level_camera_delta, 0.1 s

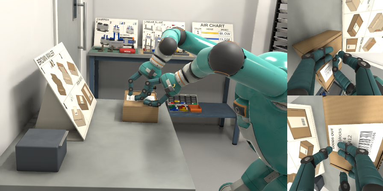R -18 364 1248, -52 85 -1, 85 52 2, 13, tips 0 -16 146, 12 14 147, -12 14 147. L 27 359 1192, -80 57 20, -56 -82 13, 13, tips 0 16 145, 12 -13 146, -12 -15 146. Base. Camera 451, 1 28 96, 100 -5 0

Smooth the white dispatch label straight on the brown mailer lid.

R533502500500500500504t500500500i500504501m500503501 L500502500500500500502t500500500i500497500m500499500 B500500500
